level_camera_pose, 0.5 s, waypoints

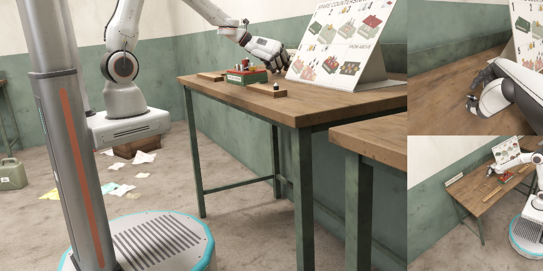R 313 176 1535, 35 83 43, 80 -3 -60, 18, tips 22 39 177, 31 94 178, 1 62 106, -14 57 94, -30 55 85. Base. Camera 1058, -3 28 96, 99 11 0
R578544634535583543580497440018t500500500i500500500m500500500r500500500l500500500 B500500500

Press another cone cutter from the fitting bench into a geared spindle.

R578544634526592529580496440017t499501500i499500500m499500500l501500500
